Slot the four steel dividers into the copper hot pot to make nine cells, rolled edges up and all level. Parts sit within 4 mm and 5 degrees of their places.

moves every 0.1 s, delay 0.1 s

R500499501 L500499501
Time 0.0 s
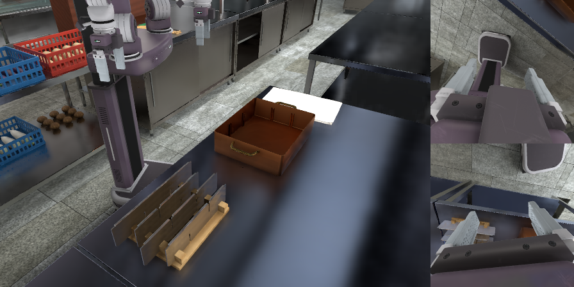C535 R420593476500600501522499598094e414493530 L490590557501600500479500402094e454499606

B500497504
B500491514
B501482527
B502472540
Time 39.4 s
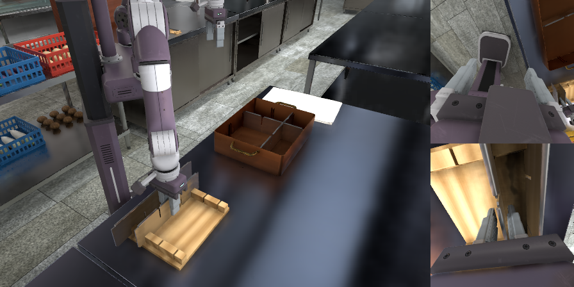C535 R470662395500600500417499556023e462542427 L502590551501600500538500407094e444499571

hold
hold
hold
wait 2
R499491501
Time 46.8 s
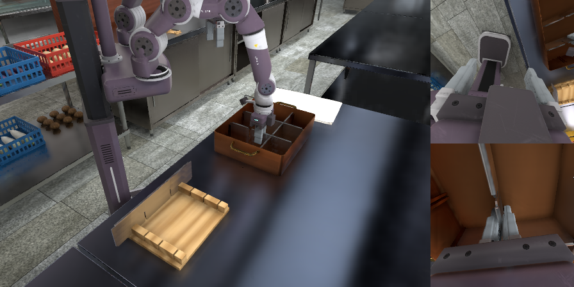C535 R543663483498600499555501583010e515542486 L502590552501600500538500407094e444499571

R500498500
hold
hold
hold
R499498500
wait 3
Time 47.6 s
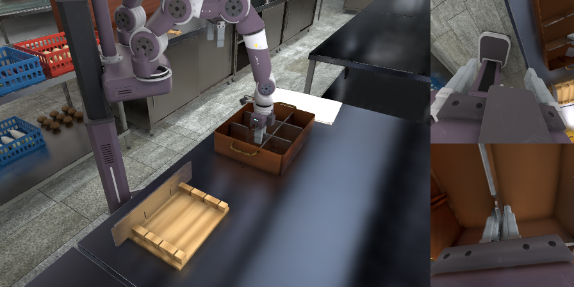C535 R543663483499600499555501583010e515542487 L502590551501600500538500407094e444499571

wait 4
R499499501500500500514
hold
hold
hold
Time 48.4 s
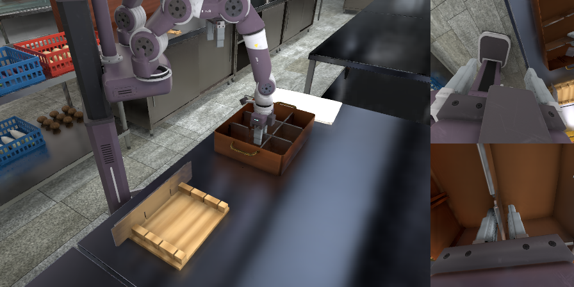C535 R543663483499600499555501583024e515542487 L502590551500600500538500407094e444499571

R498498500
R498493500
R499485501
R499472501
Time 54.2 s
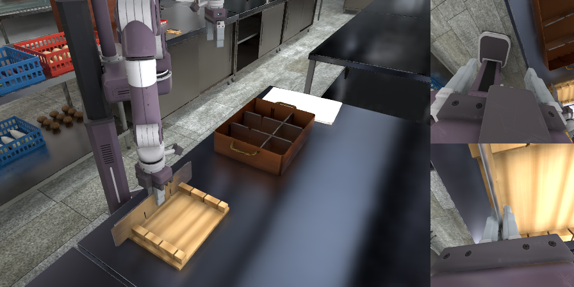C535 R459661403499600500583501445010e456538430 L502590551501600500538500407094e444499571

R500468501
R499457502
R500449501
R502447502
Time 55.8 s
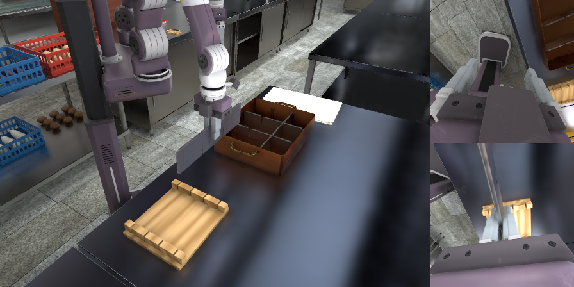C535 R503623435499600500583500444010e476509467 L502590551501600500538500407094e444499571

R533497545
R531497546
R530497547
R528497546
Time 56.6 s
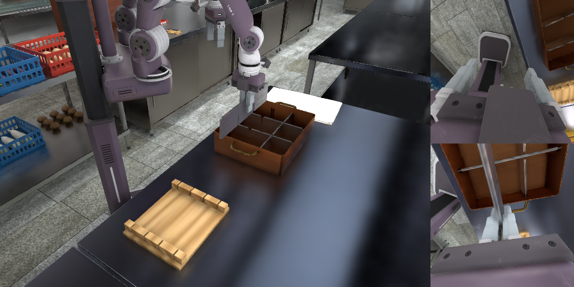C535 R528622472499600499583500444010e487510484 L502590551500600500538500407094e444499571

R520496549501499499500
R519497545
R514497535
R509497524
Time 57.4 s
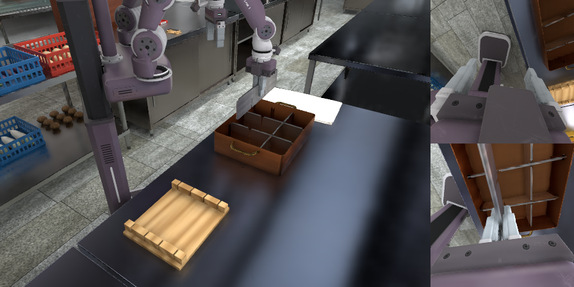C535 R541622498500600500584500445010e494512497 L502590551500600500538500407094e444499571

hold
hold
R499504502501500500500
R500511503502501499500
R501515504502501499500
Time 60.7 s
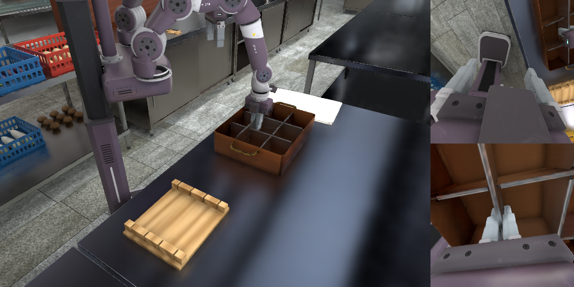C535 R542661500498600500583502444010e514540499 L502590551500600500538500407094e444499571

R499506501
R499503501
R499500501
hold
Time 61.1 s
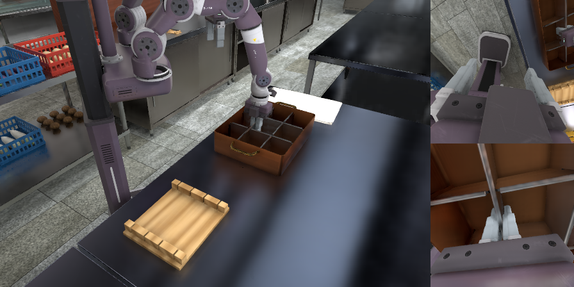C535 R542664500498600500583502444010e515542499 L502590551501600500538500407094e444499571

hold
R499498501
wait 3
R499499501500500500514
hold
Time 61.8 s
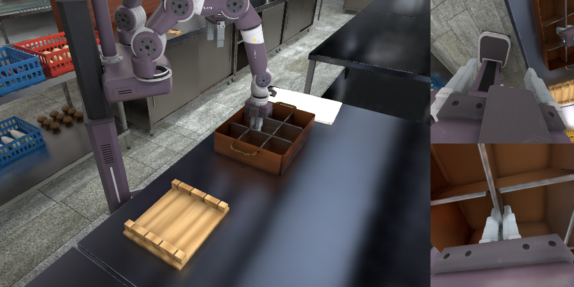C535 R542664500498600500583502444012e515542499 L502590551501600500538500407094e444499571

hold
hold
hold
R498492500
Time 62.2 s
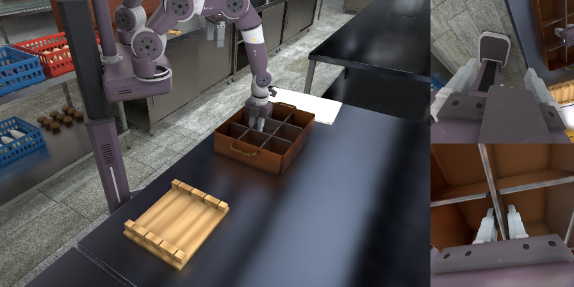C535 R542664500498600500583502444024e515542499 L502590551500600500538500407094e444499571

R499484500500500500503
R499471500
R499458500499500500510
R498449501
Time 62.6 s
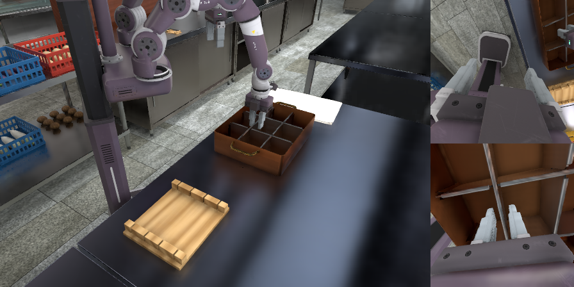C535 R542652500498600500583501444035e510532498 L502590551500600500538500407094e444499571

R498446501500500500521
R498447500
R498450500500500500514
R497461500500500499500
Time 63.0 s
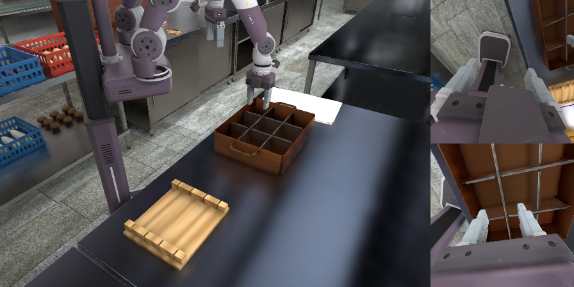C535 R542629500499600500583501444070e498517498 L502590551500600500538500407094e444499571

R498471500
R498484501
R499494501
hold
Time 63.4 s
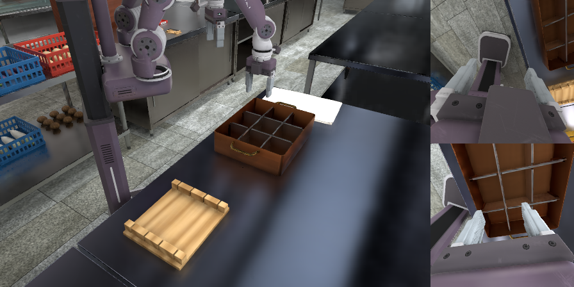C535 R541621500500600500583500444070e494513498 L502590551500600500538500407094e444500571

hold
hold
hold
hold
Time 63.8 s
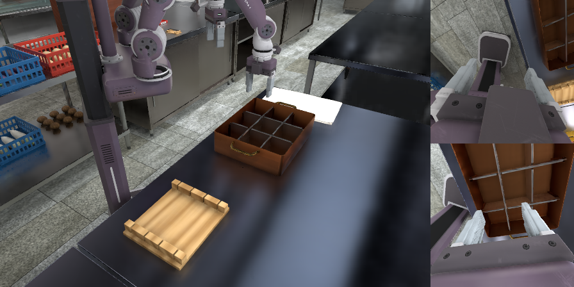C535 R541621500500600500583500444070e494513498 L502590551500600500538500407094e444499571

R498499500
hold
R498499501
hold
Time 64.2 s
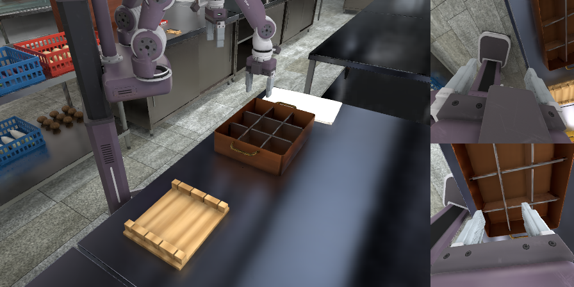C535 R541622500500600500583500444070e494513498 L502590551500600500538500407094e444499571

hold
hold
hold
hold
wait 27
done
